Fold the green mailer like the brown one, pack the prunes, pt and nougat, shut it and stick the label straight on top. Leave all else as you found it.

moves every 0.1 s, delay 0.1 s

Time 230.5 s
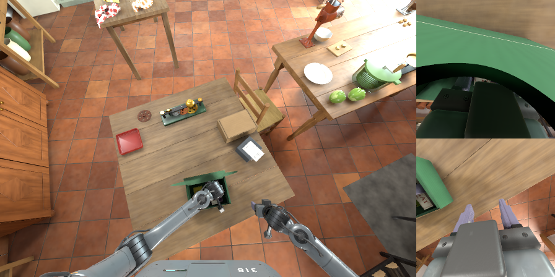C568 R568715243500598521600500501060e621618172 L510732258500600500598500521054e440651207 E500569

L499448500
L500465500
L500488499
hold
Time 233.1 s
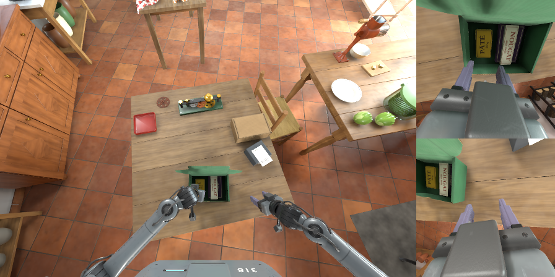C568 R564706255471589534592515537054e631610179 L485712258513598513597489480054e416645186 E500569

R491477526514476514495 L444486501512528492500e467478478
R490477526514475514500 L452486506512528490500
R490477524514475514500 L464484512512528488497
R492477524513475514500 L476483519512528487500
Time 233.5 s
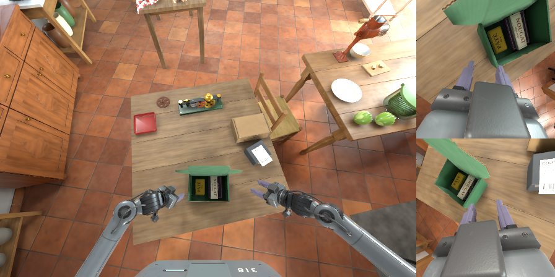C568 R560695267437570534563520575048e637605192 L460705259536591521574485435048e397633177 E500569

R492478523513475514495 L483484522512527485500
R492477523514475515500 L487483526512527484500
R489477521513476514500 L489483527512527484497
R481477520513477513500 L491483527512527483500
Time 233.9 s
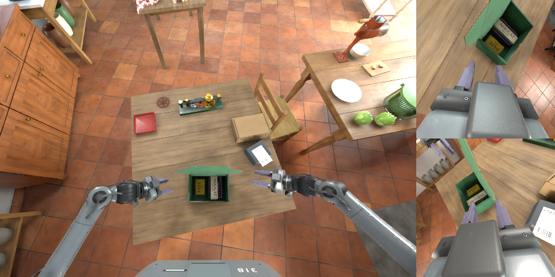C568 R556686277414549518527512596043e636610206 L452697269563576516537488408045e386629192 E500569

R470480518511479512500 L495485527511525483500e485493553
R460488511507486508500 L505496527509519487500e490494554
R456495505503494503497 L513508525506513492500e503501547
R472499499 L513510513503507496500e508505528
